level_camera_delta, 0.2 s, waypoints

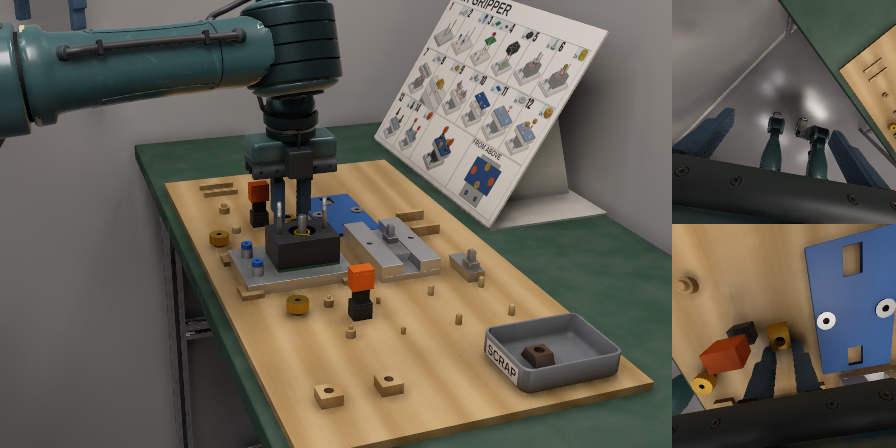R -54 461 1063, -1 100 0, 94 1 34, 20. L -402 229 1250, 0 100 0, 82 0 -57, 110. Base. Camera 484, 1 40 92, 100 -1 0

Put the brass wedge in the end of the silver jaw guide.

R501479499500500500494 B500500500
